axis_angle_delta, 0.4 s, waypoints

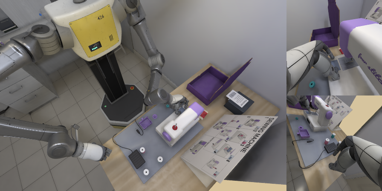R 559 -321 164, -8 11 -99, 81 58 0, 17, tips 15 27 134, 16 74 135, 6 47 80, -11 43 71. L 645 182 89, 48 3 -87, 5 -100 0, 19, tips 16 -25 122, 17 -75 124, 7 -47 80, -11 -43 71. Base. Camera 805 -187 901, -44 26 -86, 62 78 -8

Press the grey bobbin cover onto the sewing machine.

right position: 0.0 0.0 0.0; thumb: 0.0 0.0 0.0; index: 0.0 0.0 0.0; middle: 0.0 0.0 0.0; ring: 0.0 0.0 0.0
left gripper: 0.7; thumb: 0.1 -0.9 -0.1; index: 0.1 0.7 0.0; middle: 0.0 0.0 -0.1; ring: 0.0 0.0 0.0
base: 0.0 0.0 0.0
